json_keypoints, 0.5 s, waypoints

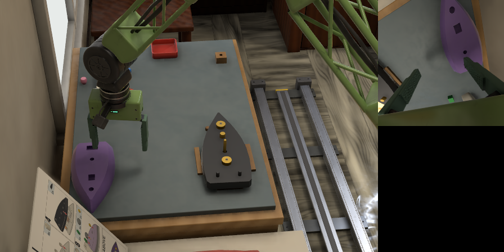R 817 245 89, 0 0 -100, 77 63 0, 104. Base. Camera -36 906 1054, 53 -55 -65, -72 -69 0
{"arm": {"points": [816.8, 244.6, 208.5, 769.0, 205.7, 88.5, 864.7, 284.0, 88.6]}, "base": [0.0, 0.0, 0.000]}

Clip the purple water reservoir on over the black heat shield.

{"arm": {"points": [816.7, 244.5, 208.5, 768.8, 205.7, 88.4, 864.7, 283.9, 88.6]}, "base": [25.7, -22.8, 0.073]}
